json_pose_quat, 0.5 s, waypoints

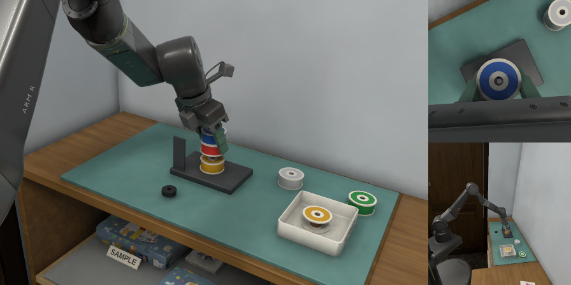R 484 -522 870, 11 -41 -91, -97 -26 0, 52. Base. Camera -321 -124 1311, 80 -40 -44, -42 -91 5
{"arm": {"position": [0.484, -0.522, 0.870], "rotation": [0.131, 0.775, -0.593, 0.172], "gripper": 0.052}, "base": [0.000, 0.000, 0.000]}

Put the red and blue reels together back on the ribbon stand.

{"arm": {"position": [0.484, -0.522, 0.852], "rotation": [0.130, 0.775, -0.594, 0.171], "gripper": 0.050}}
